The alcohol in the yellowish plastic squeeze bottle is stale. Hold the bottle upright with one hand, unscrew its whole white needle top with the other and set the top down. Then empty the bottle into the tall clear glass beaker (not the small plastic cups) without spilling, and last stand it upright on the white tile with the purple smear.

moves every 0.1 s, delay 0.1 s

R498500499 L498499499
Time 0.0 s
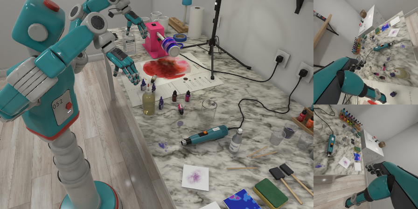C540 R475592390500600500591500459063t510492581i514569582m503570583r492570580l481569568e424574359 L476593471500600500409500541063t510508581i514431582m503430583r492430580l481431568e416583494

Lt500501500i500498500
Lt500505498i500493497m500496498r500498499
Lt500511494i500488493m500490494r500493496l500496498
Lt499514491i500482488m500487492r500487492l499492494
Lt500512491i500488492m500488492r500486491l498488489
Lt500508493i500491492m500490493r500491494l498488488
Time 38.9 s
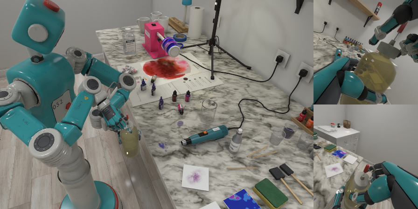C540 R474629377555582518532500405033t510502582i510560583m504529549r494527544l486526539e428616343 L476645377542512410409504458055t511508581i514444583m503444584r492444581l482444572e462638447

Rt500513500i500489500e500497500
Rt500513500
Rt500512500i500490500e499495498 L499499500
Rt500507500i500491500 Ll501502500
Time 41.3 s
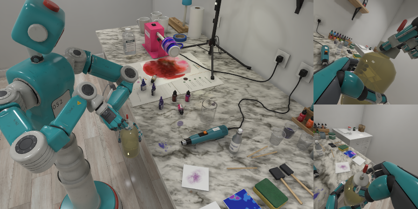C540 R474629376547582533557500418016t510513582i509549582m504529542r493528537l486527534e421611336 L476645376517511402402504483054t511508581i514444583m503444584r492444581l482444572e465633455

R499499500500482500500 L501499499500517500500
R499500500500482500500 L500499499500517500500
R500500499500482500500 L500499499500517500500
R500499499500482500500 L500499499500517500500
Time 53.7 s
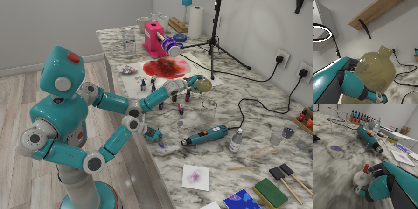C540 R499690421527583549588499453016t509514582i510549583m504530542r493529537l486527534e436679378 L553652467584554504461566436054t512509581i514444583m504445585r493444581l483445572e470673449

R498499499e500499502
hold
R499499500
hold
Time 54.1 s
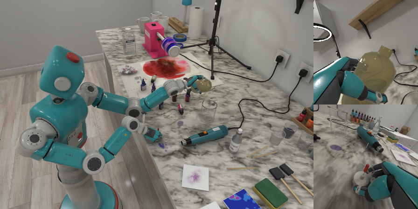C540 R499690421527583549588499453016t510514582i510549583m504530542r493529537l486527534e436679378 L553652467584554504461566436054t512509581i514444583m504445585r493444581l483445572e470673449

hold
hold
Rt502522492i503476492 Lr500507499l499502500
Rt500508499i501491499
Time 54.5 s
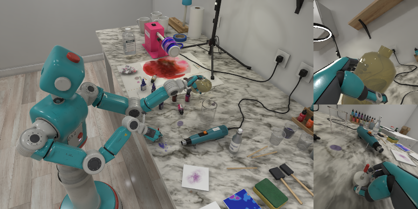C540 R499690421527583549588499453016t510514582i510549583m504530542r493529537l486527534e436679378 L553652467584554504461566436054t512509581i514444583m504445585r493444581l483445572e470673449

Rt500499500i499501500e503497498
Rt501497500i497503500
Rt501495500i499505500
Rt500482499i499516499m500499503r500499503l500500501 Lm500518494l501502501
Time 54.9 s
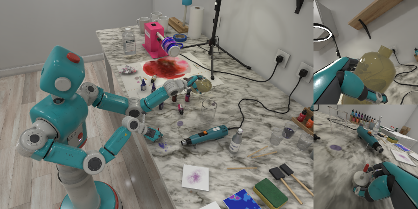C540 R499690421527583549588499453019t510512582i511552583m504530542r493529537l486527534e436678377 L553652467584554504461566436054t512509581i514444583m504445585r492444581l482445572e470673449

Rt500482500i499517499m500499505r500499502l500499504
Rt499487500i499510499m500499505r500499504l500499503
Rm500500504 Ll500501500
Rm500500503r500500501l500500501
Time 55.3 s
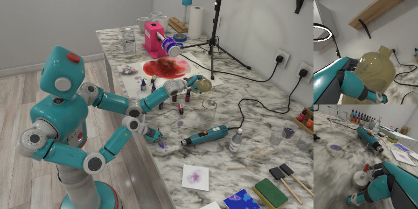C540 R499690421527583549588499453044t510494582i510568582m504529546r494527539l486526537e436678377 L553652467584554504461566436054t512509581i514444583m503445584r492444581l482445572e470673449

Rt500501500r500499502
Rr500499502l500500501 L498499500501500500500
Re502496497 L498499500502500501500
Rr500500502l501499502 L498501500506500502500
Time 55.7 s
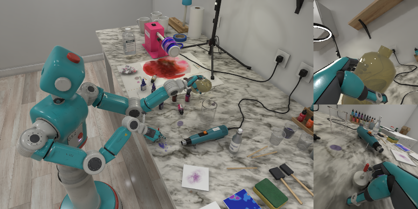C540 R499690421527583549588499453042t510495582i510565583m504529549r494526542l485526538e436678377 L553652467584554505461566436054t512509581i514444583m503445584r492444581l482445572e470673449

R498498499e503494496 L499503501510500504500
R497494497e504493495 L500505502514500505500
R497488495e505491493 L500506502515501506500
R496480494e508486490 L499505501516501506500
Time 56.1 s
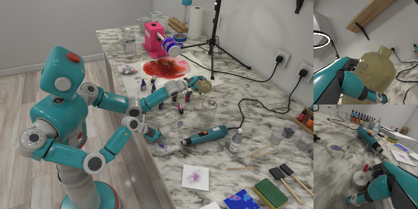C540 R499689421527583549588499453042t510495582i510565583m504529549r494526544l486525539e437676375 L554654467581557512457572446054t512509581i514444583m503445584r492444581l482445572e470673450

R494474491e509481485 L498503500516500506500
R492471486e508478480 L498502500515500506500
R490470482e506476476 L498501499514500506500
R487471476e502476470 L498500499513500505500
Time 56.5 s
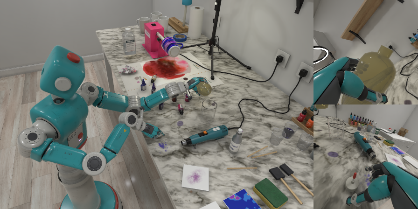C540 R497679417527583549588499453042t510495582i510565583m504529549r494526544l486525540e440669368 L554657468576560525450578463054t512509581i514444583m503445584r492444581l482445572e469673453

R485472471e498481469 L498499498512500504500t500466501i500520496m500521495r500503499
R484475467501502499500e494488471 L498498498511500504500
R484478465501503499500 L498497499510500504500
R483485461502505499500 L498496499509500503500t499465501m500522494
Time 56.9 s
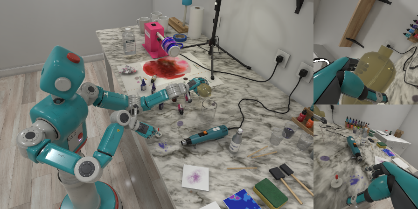C540 R492668405528582549588499452042t510495582i510565583m504529549r494526544l486525540e440661355 L554657468572560536444580478054t513509581i514444583m503445585r492444581l482445572e469672454

R482492457503508498500 L498496498508500503500
R481496455503511497500 L498496498507500503500
R481497454503511497500 L497497498507500503500i499521495m500522493r500504500
R482498454504511497500 L498497498507500503500
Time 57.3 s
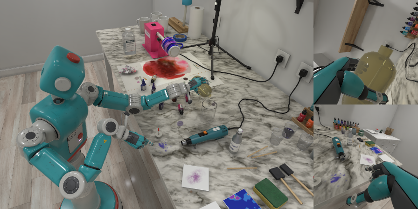C540 R485663388536580549582498443042t510495582i510565583m504529549r494526544l486525540e432663343 L555656468569558543440579488054t513509581i514444583m503445585r492444580l482445572e470671455

R482499453504512497500e467504472 L498497498507500503500
R481499453504512497500 L498497498507500502500
R481498454504511497500 L498497498507500502500
R482498456503511497500 L498497498506500502500
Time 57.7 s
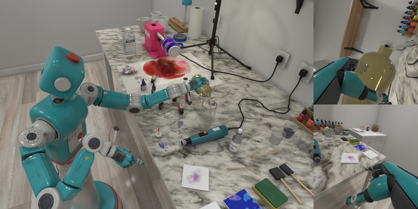C540 R478663368547575546571499430042t510495582i510565583m504529549r494526544l486525540e418665330 L555655467566556549437578496054t513509581i513445583m502446585r492444581l482445572e470670455

R484499459503511497500 L498498498506500503500
R487499468503508498500 L499498498506500503500
R491499479502505499500 L499497498507501502500
R495499490 L500497497507502502500
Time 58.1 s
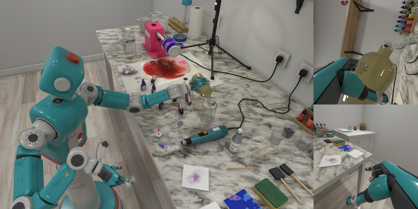C540 R472662351557571542560500420042t510495582i510565583m504529549r494526544l486525540e403664324 L555655466564554555434575503054t513509581i513445583m502446585r492444581l482445572e471669455

L500498498507502503500
L500498498507501503500
R499500500 L499498497507501502500
L499498497508502503500
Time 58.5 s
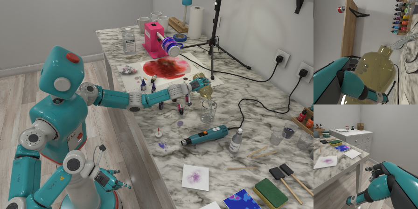C540 R471662348557571541558500419042t510495582i510565583m504529549r494526544l486525540e400664323 L556654465563550559432572512054t513509581i513445583m502446585r492444581l482445572e471668455

L500498497509502503500
L500497496509502503500
L500497495510503503500
L500497496510503503500
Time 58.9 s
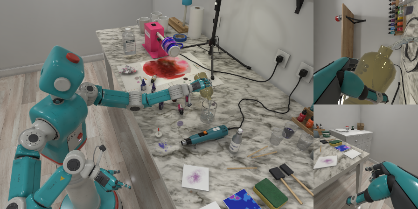C540 R471662348557571541558500419042t510495582i510565583m504529549r494526544l486525540e400664323 L557654464563545563429567523054t513509581i513445583m502446585r492444581l482445572e471667455

L500497495510502503500
L501497494511502503500
L501496494512503504500
L500496494512503504500
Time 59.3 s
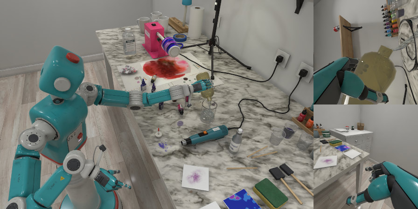C540 R471662348557571541558500419042t510495582i510565583m504529549r494526544l486525540e400664323 L558653462563538567427559536054t513509581i513445583m502446585r492444581l482445572e472666455

L500496494512503503500
L500496493513503503500
L500496493514503503500
L500496493514503503500
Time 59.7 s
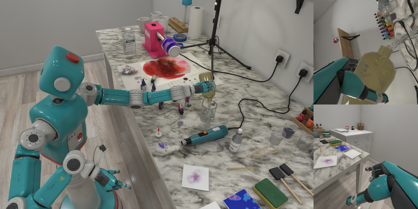C540 R471662348557571541558500419042t510495582i510565583m504529549r494526544l486525540e400664323 L559651459565528571426547549054t513509581i513445583m502446585r492444581l482445572e472664455

L500497492513503503500
L500498492513503503500
L500498492514503503500
L499498493513503502500
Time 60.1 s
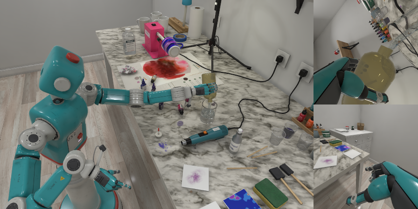C540 R471662348557571541558500419042t510495582i510565583m504529549r494526544l486525540e400664323 L560650456567517572427532560054t513509581i513445583m502446585r492444581l482445572e473662455

L499498494510502502500
L498498497506501501500
L498499498
L498499500501500500500
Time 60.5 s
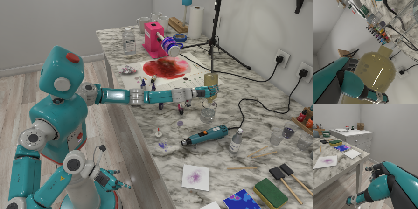C540 R471662348557571541558500419042t510495582i510565583m504529549r494526544l486525540e400664323 L561649453569508572428520566054t513509581i513445583m502446585r492444581l482445572e473661454

hold
hold
L497499500
hold
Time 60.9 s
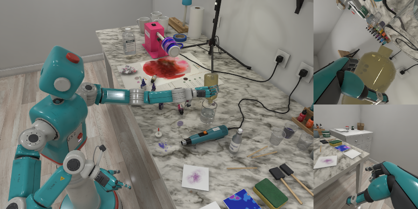C540 R471662348557571541558500419042t510495582i510565583m504529549r494526544l486525540e400664323 L561649453569507572428520567054t513509581i513445583m502446585r492444581l482445572e473661454

hold
hold
hold
hold
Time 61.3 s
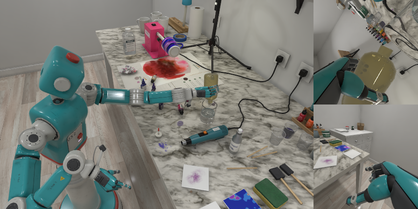C540 R471662348557571541558500419042t510495582i510565583m504529549r494526544l486525540e400664323 L561649453569507572428520566054t513509581i513445583m502446585r492444581l482445572e473661454

L498499501
R499500501
hold
R499499500
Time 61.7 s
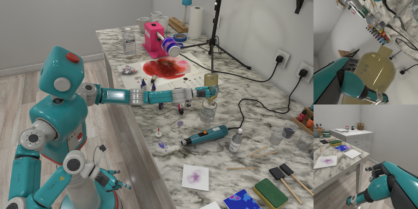C540 R471662348557571542558500419042t510495582i510565583m504529549r494526544l486525540e401664323 L561649453569507572428520567054t513509581i513445583m502446585r492444581l482445572e473661454

R499499500
hold
hold
hold
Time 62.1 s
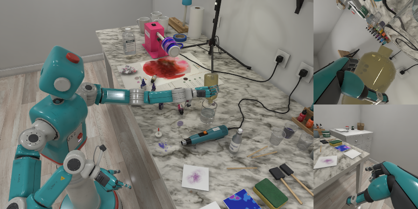C540 R471662348557571541558500419042t510495582i510565583m504529549r494526544l486525540e401664323 L561649453569507572428520567054t513509581i513445583m502446585r492444581l482445572e473661454

hold
hold
hold
hold
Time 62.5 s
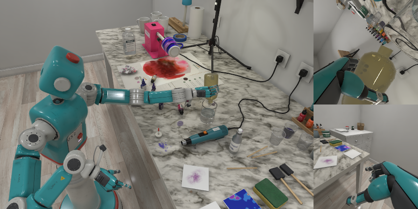C540 R471662348557571541558500419042t510495582i510565583m504529549r494526544l486525540e401664324 L561649453569507572428520566054t513509581i513445583m502446585r492444581l482445572e473661454

hold
hold
hold
hold
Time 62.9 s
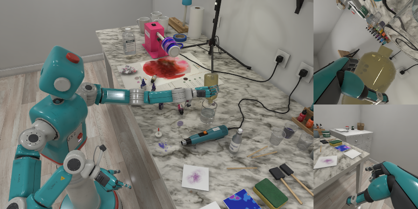C540 R471662348557571541558500419042t510495582i510565583m504529549r494526544l486525540e401664324 L561649453569507572428520566054t513509581i513445583m502446585r492444581l482445572e473661454

hold
hold
hold
L496499503495499499500
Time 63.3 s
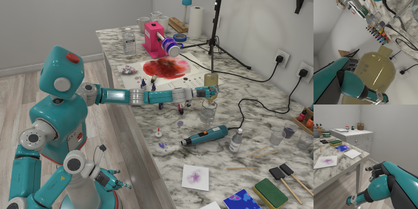C540 R471662348557571541558500419042t510495582i510565583m504529549r494526544l486525540e401664324 L561649453569507572428520566054t513509581i513445583m502446585r492444581l482445572e473661454

L495499505490498497500
L494498509482497494500
L493498512476495493500
L491499514472494492500
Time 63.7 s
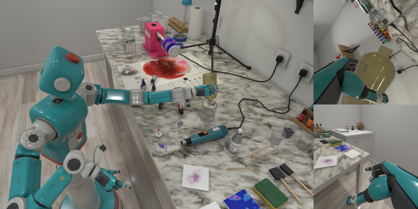C540 R471662348557571541558500419042t510495582i510565583m504529549r494526544l486525540e401664324 L560649456567518572427536558054t513509581i513445583m502446585r492444581l482445572e473663454

L491499515471493491500
L491499516470493491500
L492498514470494492500
L493498508470495493500
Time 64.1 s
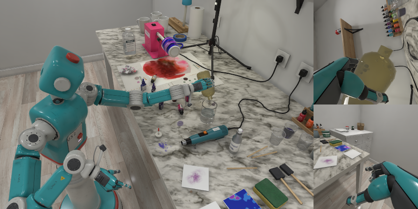C540 R471662348557571541558500419042t510495582i510565583m504529549r494526544l486525540e401664324 L557650462564537567429562533054t513509581i513445583m502446585r492444581l482445572e472666454

L494496498470496493500
L496494482470500495500
L498492467470504497500
L500490457470506497500
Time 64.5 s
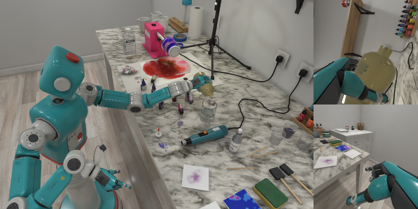C540 R471662348557571541558500419042t510495582i510565583m504529549r494526544l486525540e401664323 L556649460565558548434575499054t513509581i513445583m502446585r492444581l482445572e473666450

L501489452471506497500
L500491451471507498500
L498493451470507498500
L495496451470507498500e499493478
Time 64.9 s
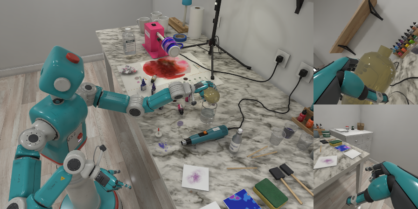C540 R471662348557571541558500419042t510495582i510565583m504529549r494526544l486525540e401664323 L557646440571570514435571472054t513509581i513445583m502446585r492444581l482445572e474661439

L492498451471507498500e498497484
L491500452471507498500e497500488
L490501452471507497500e497501489
L489502451471507497500e496502489
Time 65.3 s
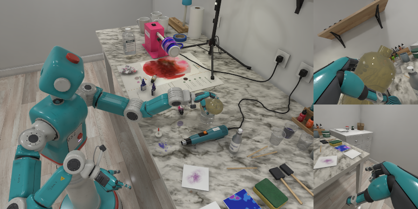C540 R471662348557571542558500419042t510495582i510565583m504529549r494526544l486525540e401664323 L555645417572565476433555451054t513509581i513445583m502446585r492444581l482445572e473660431

L487502451471507498500e495502485
L484503452470507498500e494505485
L481505453470507498500e493508486
L480506455471507498500e490509484
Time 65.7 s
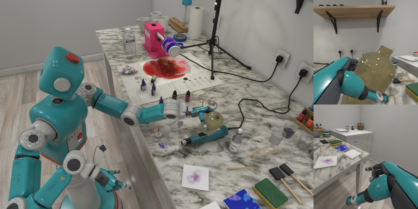C540 R471662348557571542558500419042t510495582i510565583m504529549r494526544l486525540e401664323 L550646395570546445429534438054t513509581i513445583m502446585r492444581l482445572e471663426

L479509457473506498500e489509483
L479517463479505499500e490511488
L480526470486503499500e492513495
L484535480493502499500e494514499
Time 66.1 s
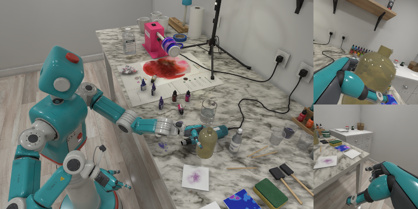C540 R471662348557570542558500419042t510495582i510565583m504529549r494526544l486525540e401664323 L542650376565520426424511436054t513509581i513445583m502446585r492444581l482445572e466668420

L488540489e495513502
L492537496e495510502
L496530501e497507500
L498520502
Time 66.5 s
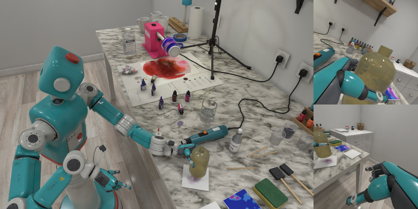C540 R471662348557570542558500419042t510495582i510565583m504529549r494526544l486525540e401664324 L537666369564514424423508437054t513509581i513445583m502446585r492444581l482445572e464674421

L499511502
hold
hold
hold
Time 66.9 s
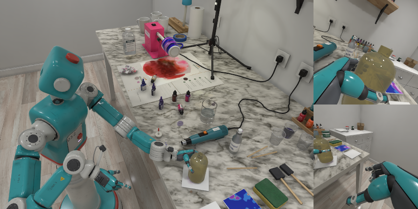C540 R471662348557570542558500419042t510495582i510565583m504529549r494526544l486525540e401664323 L537672369563514424423508437054t513509581i513445583m502446585r492444581l482445572e463676421

hold
hold
L499498504
L500498505
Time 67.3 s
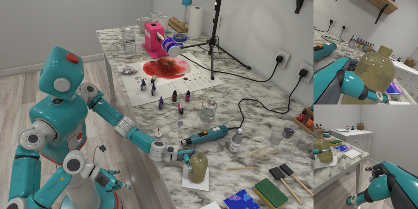C540 R471662348557570542558500419042t510495582i510565583m504529549r494526544l486525540e401664323 L537672369564515424423508437054t513509581i513445583m502446585r492444581l482445572e463676421

hold
hold
hold
L498500502
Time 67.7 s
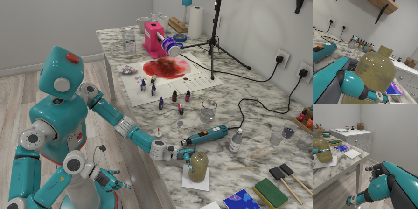C540 R471662348557570542558500419042t510495582i510565583m504529549r494526544l486525540e401664323 L537672370564515424423508437054t513509581i513445583m502446585r492444581l482445572e463676421

L498502502
L498503502
L498504502
L498504502
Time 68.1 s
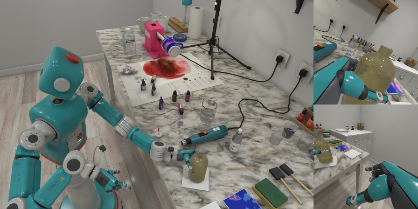C540 R471662348557570542558500419042t510495582i510565583m504529549r494526544l486525540e401664323 L537673370564515424423508437054t513509581i513445583m502446585r492444581l482445572e463676421

L498499502
L499498502
hold
hold
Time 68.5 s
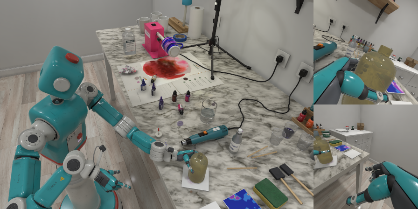C540 R471662348557571542558500419042t510495582i510565583m504529549r494526544l486525540e401664324 L537673369564515424423508437054t514509581i514444583m502446585r492444581l482445572e463676421

hold
hold
Lt496464501m501522493r500504499
hold
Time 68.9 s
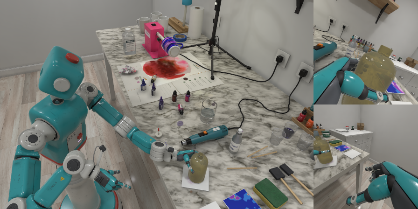C540 R471662348557570542558500419042t510495582i510565583m504529549r494526544l486525540e401664324 L537673370564515424423508437054t514509581i514444583m502446585r492444581l482445572e463676421

hold
hold
hold
hold
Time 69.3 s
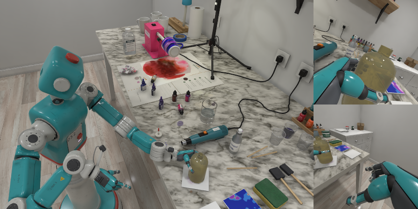C540 R471662348557570542558500419042t510495582i510565583m504529549r494526544l486525540e401664324 L537673370564515424423508437054t513509581i514444583m503446585r491444580l482445572e463676421

Lt498466501i500519496m500520494
Lt498484503i500510499m500511498r500502500
Lt500501500i500499500m501500500r500499500l500499500
Lt500503499i500498500m501498500r500497500
